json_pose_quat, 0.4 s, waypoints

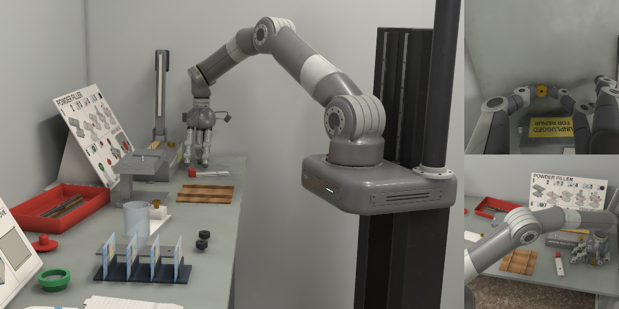R 248 -679 24, 1 2 -100, 42 91 2, 18, tips 0 -22 175, 30 106 171, 0 19 178, -30 107 170. Base. Camera 819 1273 493, -32 -92 -22, -94 33 2
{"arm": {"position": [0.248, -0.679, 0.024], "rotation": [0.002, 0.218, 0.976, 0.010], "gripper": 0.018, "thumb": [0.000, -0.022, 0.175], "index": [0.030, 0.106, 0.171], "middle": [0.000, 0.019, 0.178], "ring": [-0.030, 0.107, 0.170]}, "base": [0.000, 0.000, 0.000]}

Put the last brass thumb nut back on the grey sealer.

{"arm": {"position": [0.250, -0.674, 0.046], "rotation": [0.002, 0.209, 0.978, 0.011], "gripper": 0.003, "thumb": [0.000, -0.008, 0.170], "index": [0.030, 0.101, 0.174], "middle": [0.000, -0.003, 0.169], "ring": [-0.030, 0.097, 0.175]}}
